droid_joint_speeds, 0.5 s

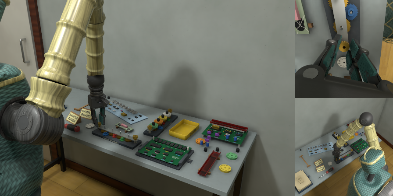R joints 149 3 19 130 -30 -23 165, 542 -91 62, 1 1 -100, -85 52 0, 23. Torso joints 546. Base. Camera -483 -908 715, 82 43 -38, 46 -89 0

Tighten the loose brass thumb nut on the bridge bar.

[-0.13, 0.38, 0.23, 0.00, -0.74, -0.29, -1.31, 0.75, -0.002, 0.000, 0.000, 0.000]
